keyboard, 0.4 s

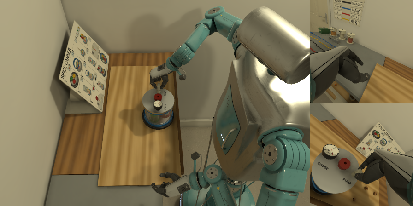R 8 1002 881, 0 100 0, -100 0 9, 4, tips 15 33 123, 16 59 125, 7 45 63. L 5 1029 431, -63 57 52, 64 0 77, 20, tips 15 -23 124, 15 -71 125, 7 -43 74. Base. Camera 1180, -1 79 62, 100 1 0

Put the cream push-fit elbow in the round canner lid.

R> f2 x3 thumb 0 -7 2 index -1 7 3
